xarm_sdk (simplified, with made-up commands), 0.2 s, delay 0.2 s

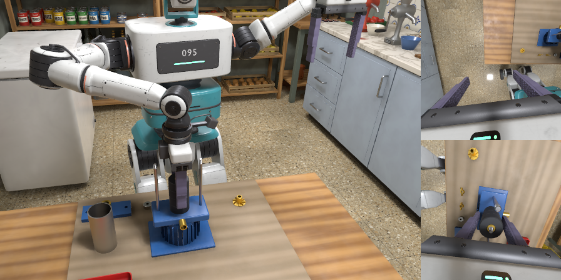R 482 -141 157, 0 0 -100, 99 -14 0, 64. L 380 347 448, 0 0 -100, 0 -100 0, 128. Base. Camera 1165 -334 732, -80 32 -50, 36 93 2
right.set_servo_cartesian([481.6, -140.9, 156.8, 179.9, 0.2, 81.8])
right.set_gripper_position(427)
left.set_servo_cartesian([379.8, 346.8, 447.7, 179.9, 0.1, 0.0])
left.set_gripper_position(850)
base.move(0.0, 0.0, 0.0)

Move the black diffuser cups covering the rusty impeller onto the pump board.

right.set_servo_cartesian([481.5, -140.8, 154.9, 179.8, 0.0, 81.8])
right.set_gripper_position(161)
left.set_servo_cartesian([379.6, 346.8, 447.9, 179.9, 0.1, 0.0])
